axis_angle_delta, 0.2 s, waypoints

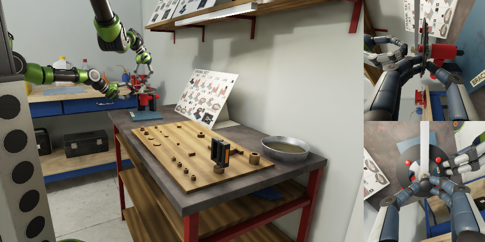R 677 -93 1068, -6 3 -100, -46 89 5, 18, tips 0 -17 145, 12 18 146, -12 18 146. L 623 -44 1005, 80 -59 -9, -7 5 -100, 4, tips 0 10 145, 12 -11 146, -12 -11 146. Base. Camera -504 -705 1223, 91 29 -30, 31 -95 1

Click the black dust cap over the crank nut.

right position: -0.5 -0.3 -0.3; rotation: -0.69 -0.73 -0.01 1.4; gripper: 0.3; thumb: 0.0 1.3 -0.5; index: 0.0 -1.3 -0.5; middle: 0.0 -1.0 -0.3
left position: 0.0 0.0 0.0; gripper: 0.0; thumb: 0.0 -1.1 -0.4; index: 0.0 0.8 -0.4; middle: 0.0 0.8 -0.4
base: 0.0 0.0 0.0
